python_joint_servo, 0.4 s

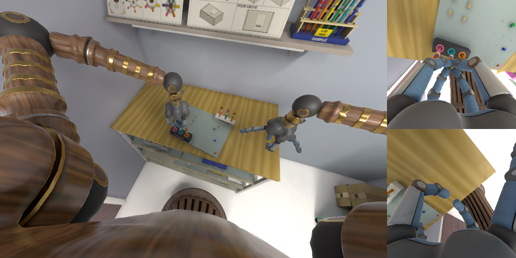R joints 71 95 -107 132 82 -74 -106, 494 -320 990, 0 0 -100, -98 22 0, 18, tips 0 -19 163, 146 0 157, 0 19 163, -146 0 158. L joints 48 104 -111 129 88 -65 -145, 519 180 997, 0 0 -100, 72 -69 0, 8, tips 0 14 178, 13 1 178, 1 -14 177, -14 -1 178. Torso joints 387. Base. Camera 105 13 1618, 53 11 -84, 19 -98 0
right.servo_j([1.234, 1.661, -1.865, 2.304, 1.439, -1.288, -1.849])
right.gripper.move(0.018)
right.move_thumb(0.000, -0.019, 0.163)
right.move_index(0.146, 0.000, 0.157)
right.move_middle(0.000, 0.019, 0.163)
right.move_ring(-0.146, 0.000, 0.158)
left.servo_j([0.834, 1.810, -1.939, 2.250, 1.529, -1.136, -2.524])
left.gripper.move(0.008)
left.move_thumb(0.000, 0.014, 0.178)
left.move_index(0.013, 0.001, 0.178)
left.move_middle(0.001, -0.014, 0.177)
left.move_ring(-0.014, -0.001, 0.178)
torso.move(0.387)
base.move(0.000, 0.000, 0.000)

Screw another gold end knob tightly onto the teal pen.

right.move_ring(-0.145, 0.000, 0.158)
left.gripper.move(0.000)
left.move_thumb(0.000, 0.009, 0.175)
left.move_index(0.005, 0.000, 0.174)
left.move_middle(0.000, -0.008, 0.174)
left.move_ring(-0.006, 0.001, 0.174)
